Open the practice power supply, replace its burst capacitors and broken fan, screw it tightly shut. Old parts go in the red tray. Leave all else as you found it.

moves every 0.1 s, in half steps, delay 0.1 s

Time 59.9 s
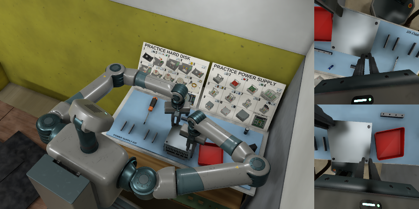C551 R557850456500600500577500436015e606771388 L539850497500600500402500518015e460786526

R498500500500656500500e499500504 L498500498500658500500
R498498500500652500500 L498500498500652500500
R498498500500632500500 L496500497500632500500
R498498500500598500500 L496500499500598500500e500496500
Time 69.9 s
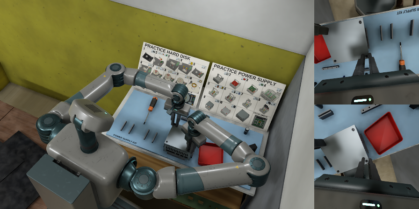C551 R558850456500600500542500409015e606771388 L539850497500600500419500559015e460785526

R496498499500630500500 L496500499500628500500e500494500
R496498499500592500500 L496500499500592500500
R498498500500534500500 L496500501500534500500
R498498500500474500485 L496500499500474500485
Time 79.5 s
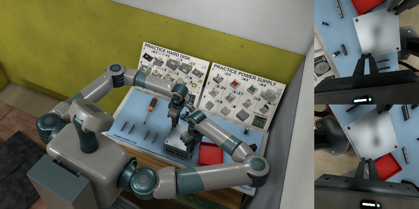C551 R558850456500600500587500550014e606771388 L539850496500600500448500414015e459787526

R498498500500392498500e499500504 L498498500500392500500
R498498500500362498500 L498500500500364500500e502504498
R498498500500348498500 L498498500500350500500
R498498500500344500500 L498498500500344500500
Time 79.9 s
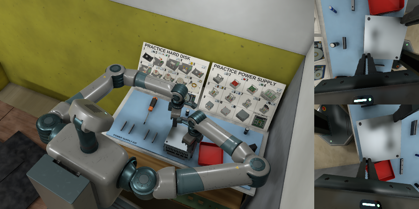C551 R558850456500600500548500588007e606771388 L539850496500600500500500400008e459787526

R498498500500344500500e500502502 L498498500500342500500
R498498500500344500500 L498498500500342500500
R498498500500344500500 L498498500500342500500
R498498500500354500500 L498498500500354500500e505508497
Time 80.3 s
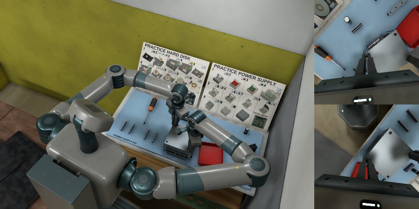C551 R557850456500600500466500594007e606772388 L539850496500600500575500434008e460789526

R498498500500376500500 L498498500500376500500
R498498500500408500500e500498502 L498498500500408500500
R498498500500444498500
L498498500500474500500
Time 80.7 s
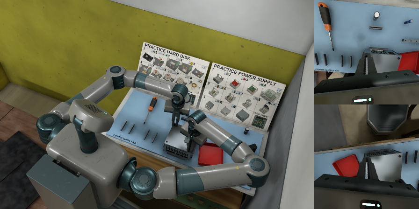C551 R557850456500600500416500555008e606772388 L539850496500600500600500493008e460790526

hold
hold
hold
hold
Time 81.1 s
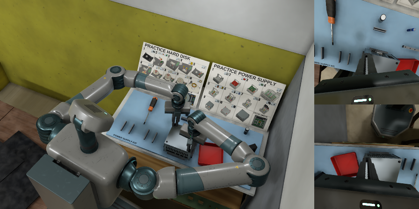C551 R558850456500600500412501548008e606772388 L539850496500600500600500500008e460790526

R498498500500500500510 L498498500500500498510
hold
L496498499
L496498499
hold
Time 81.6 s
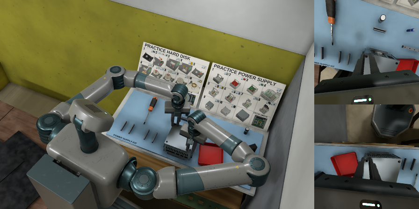C551 R558850456500600500412500548018e606772388 L539850496500600500600500500018e459790526

hold
R498476498500504500500
R500458498500510500500
R510458500502530500500
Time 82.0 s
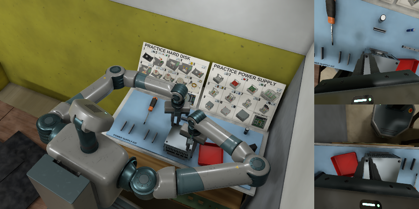C551 R558848456500600500413500550018e606771388 L539850497500600500600500500018e459790526

R522472502500554500500
R536488504500588500500
R548496506500616500497e502500478 L498496500
R556498507500636500500e502500474 L498478500500502500500
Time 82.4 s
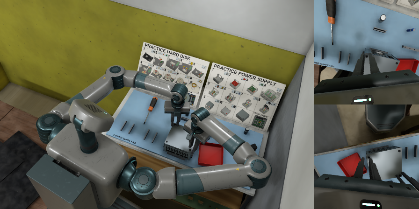C551 R563845457500600500439500579015e606770384 L539850497500600500600500500018e459790526

R558498507500646498500e502498478 L496460497500508500500
R553498509500650498500e500498486 L493458491502528500500
R547498512500652498500e499498496 L490472486502552500500
R536498518500654498500e499496506 L487488478500584500500
